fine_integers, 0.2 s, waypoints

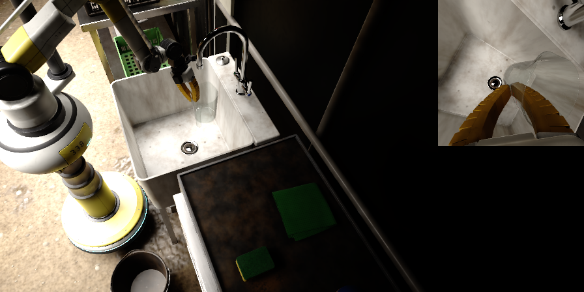R 395 446 303, 34 -2 -94, 94 -5 34, 2. Camera 866 -381 1342, -22 51 -83, 92 40 0
39504,44612,30299,20851,19685,3422,198

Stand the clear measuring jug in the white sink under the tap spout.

39506,44611,29599,20828,19670,3444,36
